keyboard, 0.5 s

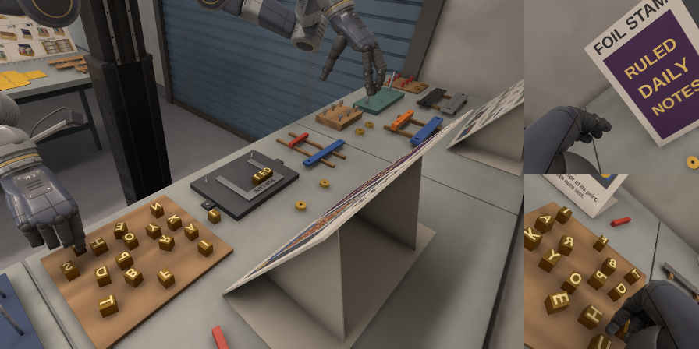R -306 412 353, 0 100 0, 75 0 -66, 12, tips 15 27 124, 15 66 125, 7 43 74, -10 40 66, -21 39 60. L 198 216 652, 0 100 0, -75 0 66, 96, tips 15 12 123, 21 -106 124, 4 -106 125, -13 -107 122, -28 -104 102. Base. Camera 1305, 3 59 81, 100 -5 0

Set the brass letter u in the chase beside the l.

R> f9 x1 index 0 -1 0
